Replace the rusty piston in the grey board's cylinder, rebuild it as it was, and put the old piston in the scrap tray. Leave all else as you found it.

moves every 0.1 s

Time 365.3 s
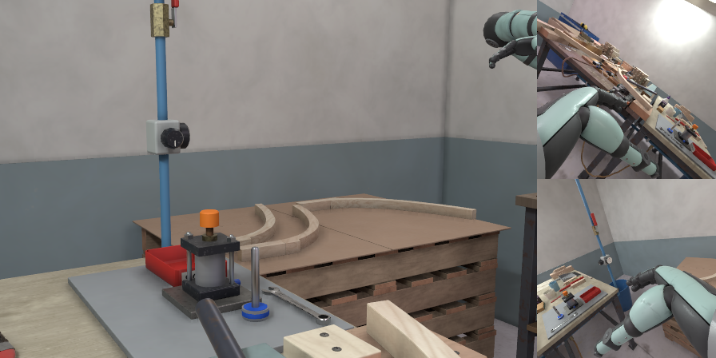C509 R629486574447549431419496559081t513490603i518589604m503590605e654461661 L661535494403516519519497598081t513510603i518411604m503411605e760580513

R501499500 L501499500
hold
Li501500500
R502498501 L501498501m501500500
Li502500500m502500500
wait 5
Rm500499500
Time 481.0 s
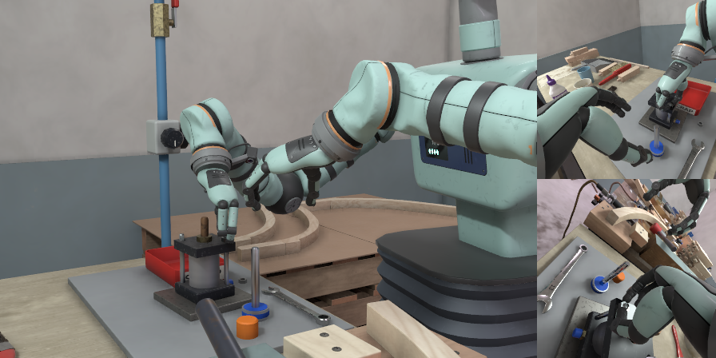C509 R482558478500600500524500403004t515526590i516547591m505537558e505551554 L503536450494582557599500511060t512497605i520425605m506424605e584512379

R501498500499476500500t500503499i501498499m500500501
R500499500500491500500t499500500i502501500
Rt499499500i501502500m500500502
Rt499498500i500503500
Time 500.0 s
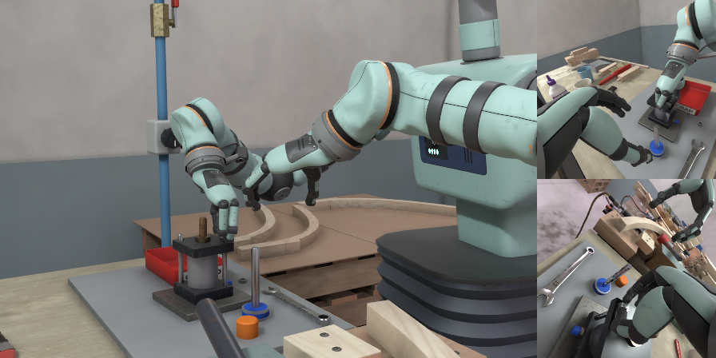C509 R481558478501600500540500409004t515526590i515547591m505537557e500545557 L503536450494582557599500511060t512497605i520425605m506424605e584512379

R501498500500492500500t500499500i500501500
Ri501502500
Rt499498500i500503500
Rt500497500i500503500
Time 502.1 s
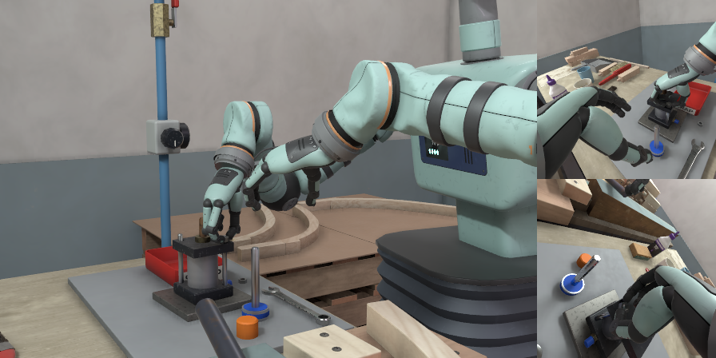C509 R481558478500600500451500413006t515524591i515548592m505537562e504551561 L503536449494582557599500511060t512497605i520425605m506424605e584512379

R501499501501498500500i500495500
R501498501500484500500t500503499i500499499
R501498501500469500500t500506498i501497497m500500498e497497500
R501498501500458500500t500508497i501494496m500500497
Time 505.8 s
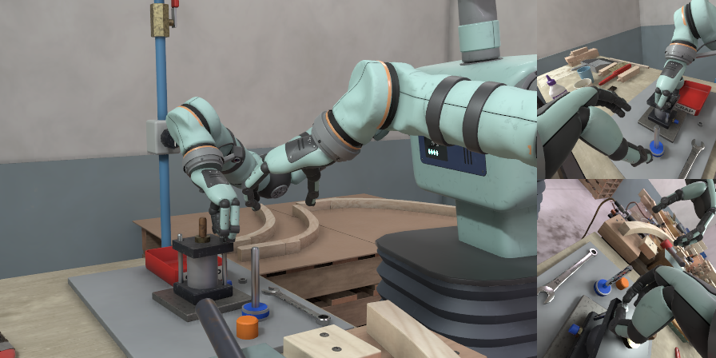C509 R481558477500600499543500410005t516525590i516548591m505536559e499543556 L503536450494582557599500511060t512497605i520425605m506424605e584512379

Rt499497500i499503500
Rt499496500i499504500
Rt499498500i499504500
Rt499500500i499505500m500500501
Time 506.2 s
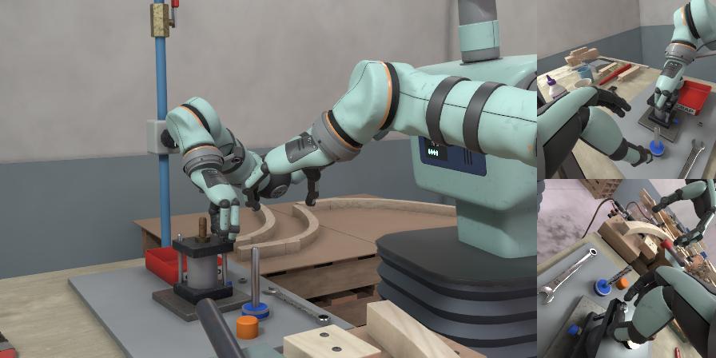C509 R481558477500600500543500410011t515520590i515552591m505537560e499543556 L503536449494582557599500511060t512497605i520425605m506424605e584512379

Rt499503500m500500502
R501499501500503500500
R500498501501517500500m500500502
R500497502501533500500
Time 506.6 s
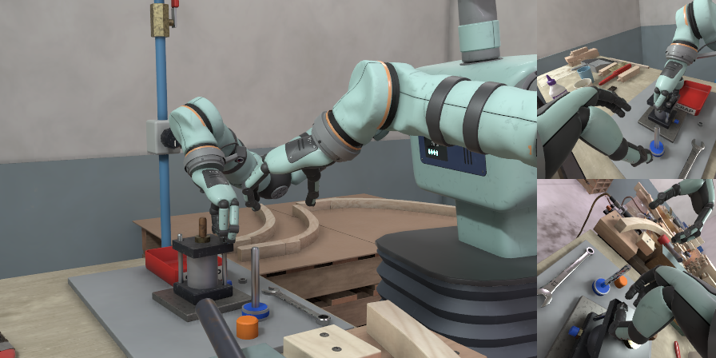C509 R481558477500600500533500405011t515523590i514556591m505536562e499544558 L503536449494582557599500511060t512497605i520425605m506424605e584512379

R500498502500544500500e507513515
R501499502500549500500t500503500i500497500
R501499502500547500500t500500501i501495500e506508504
R500499502499539500500t500499500
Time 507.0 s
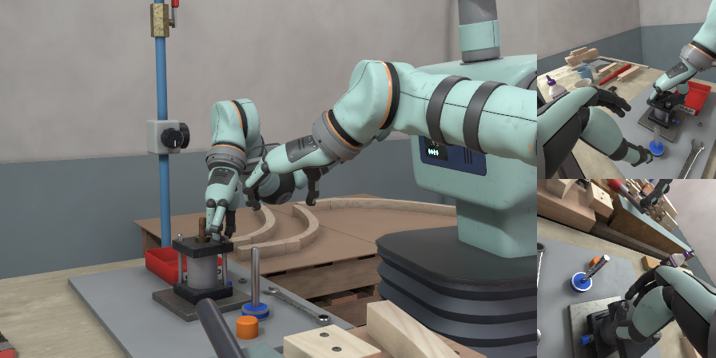C509 R481558478500600501465501406008t515524591i515554592m505536562e502548563 L503536450494582557599500511060t512497605i520425605m506424605e584512379

R500499501499523500500i501495500
Ri500495500
Ri500495500
R501499501500497500500i500495500
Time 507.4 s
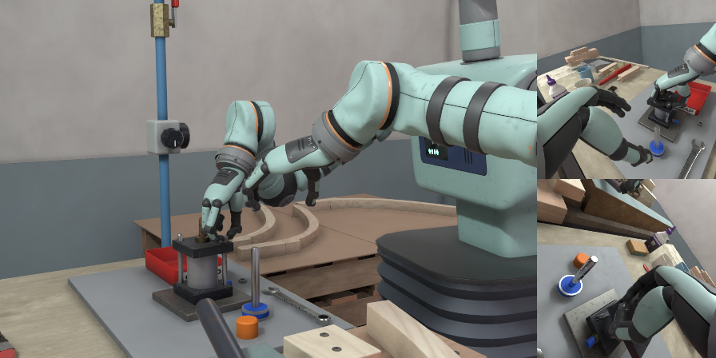C509 R481558478500600500446500416007t514523590i515549592m505536562e503549562 L503536449494582557599500511060t512497605i520425605m506424605e584512379

R501499501500483500500t500501500i500499499
R501498501500467500500t500504499i501497498m500500499e498497502
R501498501500456500500t500508498i501494496m500500497
R501498501500451500500t501509496i502492495e494490491
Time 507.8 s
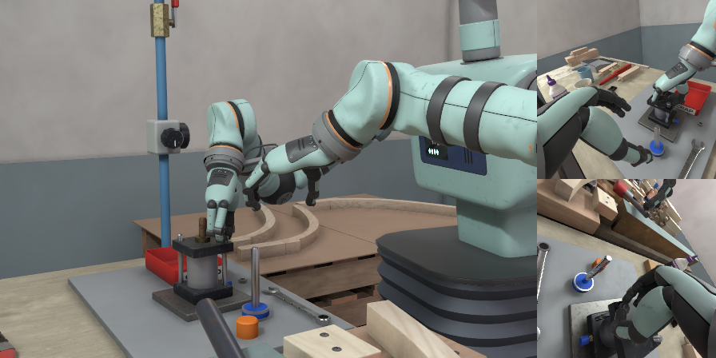C509 R481558477500600501487501401005t515524590i516547592m505536561e501547562 L503536449494582557599500511060t512497605i520425605m506424605e584512379

R501498501499453500500m500500497
R501498500499460500500t500507497i501492496
R501498500499476500500t500502499i500497499m500500501
Rt499499500i499501500
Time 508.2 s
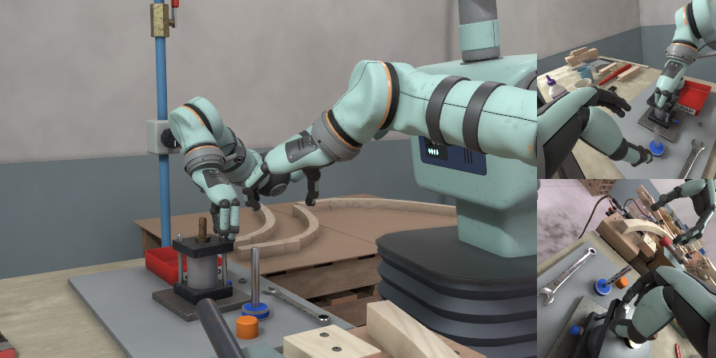C509 R481558478500600500542500409004t516525591i515547592m506536559e499542558 L503536450494582557599500511060t512497605i520425605m506424605e584512379

Rt499498500i500502500
Rt498497500i499503500
Rt499497500i500503500
Rt499496500i500504500
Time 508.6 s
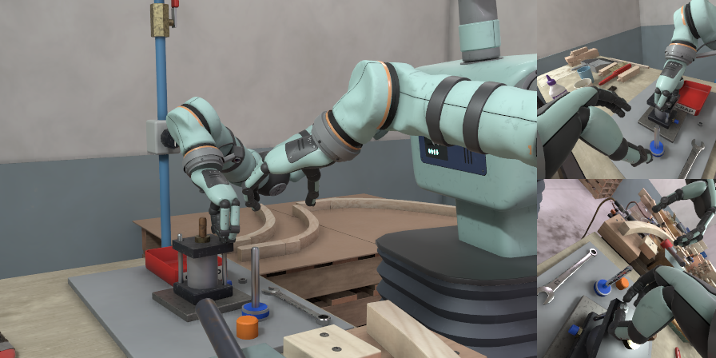C509 R481558477500600500543500410009t515522591i515550592m505536560e499542557 L503536449494582557599500511060t512497605i520425605m506424605e584512379

hold
Rt499499500i499504500m500500501
Rt500502500i499503500
Rt500504500m500500502
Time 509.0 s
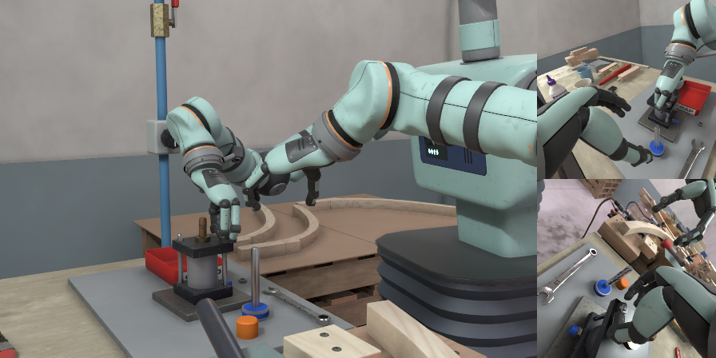C509 R481558477500600500543500410013t514520591i515554592m505536561e499542557 L503536449494582557599500511060t512497605i520425605m506424605e584512379

hold
Ri500501500
hold
hold
R500498501500516500500t500501499
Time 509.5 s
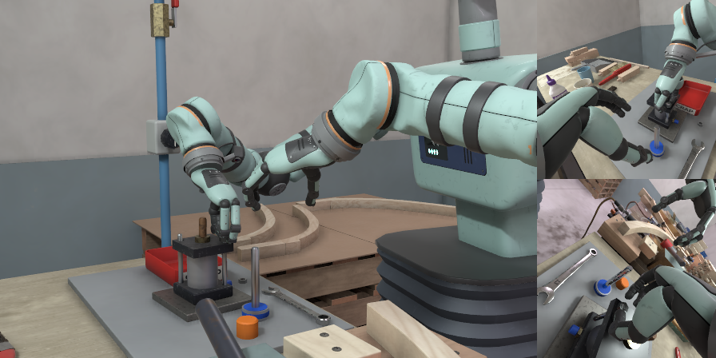C509 R481558477500600500539500408011t515522591i514556592m505536562e499542557 L503536449494582557599500511060t512497605i520425605m506424605e584512379

R500497501500533500500e505511512
R500497502500542500500
R500497502500548500500e505510510
R500498502500550500500
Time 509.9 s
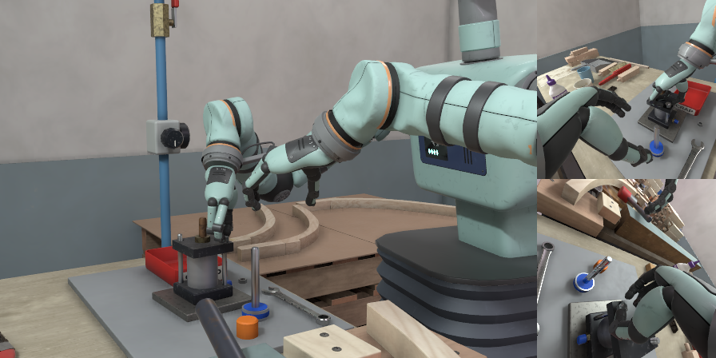C509 R481557478500600500474500403010t515523590i514556592m505536562e501546563 L503536450494582557599500511060t512497605i520425605m506424605e584512379

R500500501500549500500t500502501i500497500e503505496
R501500501500545500500t500504501i501495500
R501500501500538500500i501495500
R501500501500522500500t500503500i501495500
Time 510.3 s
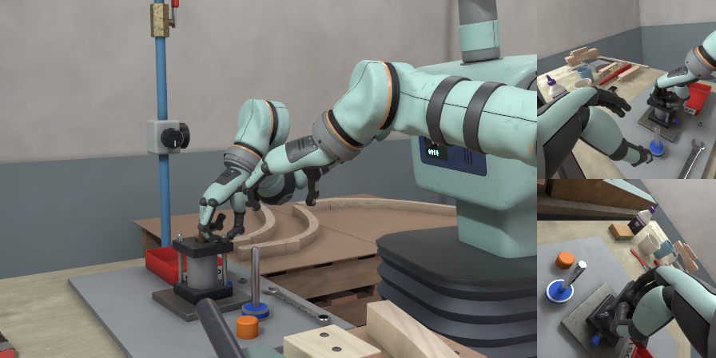C509 R480558478500600500423500436006t515526591i515551592m505536562e501547560 L503536449494582557599500511060t512497605i520425605m506424605e584512379

R501499501t500498500i500495500
R500499501500501500500t500498499i500495500
R500499501500498500500t500499499i500499499
R501499501500484500500t500503498i500498498m500500499
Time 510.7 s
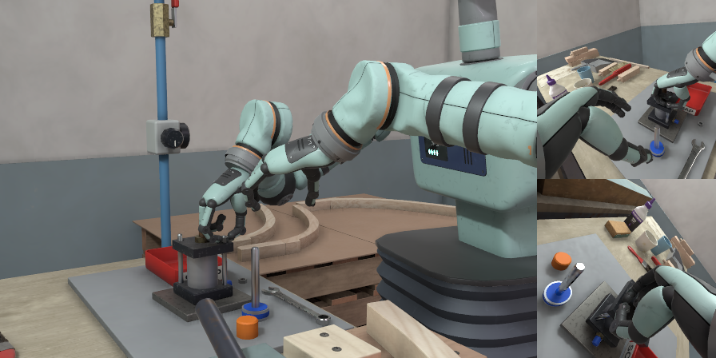C509 R480558478500600500425500434005t515524590i515548592m506536562e502547559 L502536449494582557599500511060t512497605i520425605m506424605e584512379

R501498501500469500500t501505498i501497497m500500497e500500512
R501498501500458500500i501496498
R500498501499452500500t500505498m500500497
R500498501499450500500t499506498i501495498m500500497e496495499
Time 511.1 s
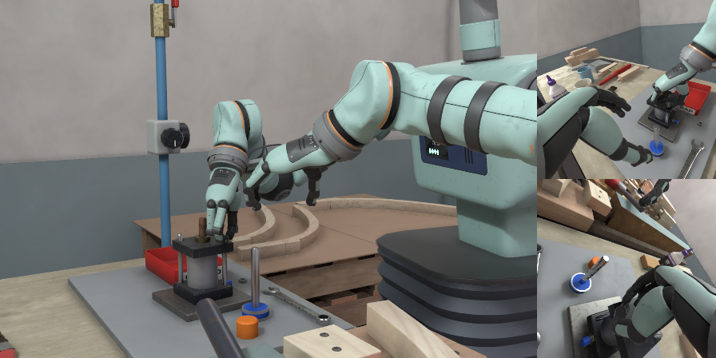C509 R481558477500600501479501402003t517526590i516547591m506537559e501546564 L503536450494582557599500511060t512497605i520425605m506424605e584512379

R499498501499451500500t498507497
R499498500499454499500i501494497m500500497
R499498499499461500500t498506497i500496497
R500498500499477500500t500502499i500498499m500500501
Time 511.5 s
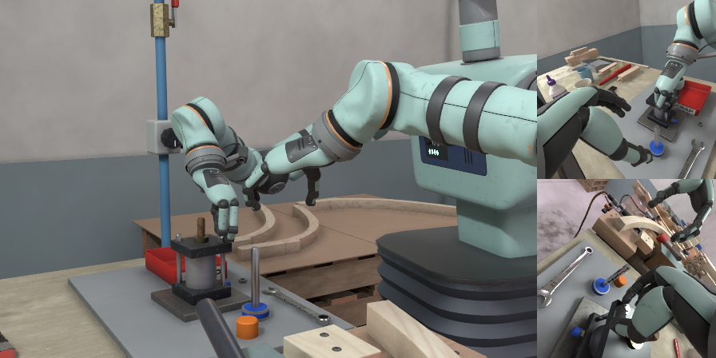C509 R481558477500600500540500408003t517526590i516547591m506537556e498542559 L503536450494582557599500511060t512497605i520425605m506424605e584512379

Rt500499500i500501500
Rt500498500i500501500
Rt499497500i500503500
Rt500497500i500503500
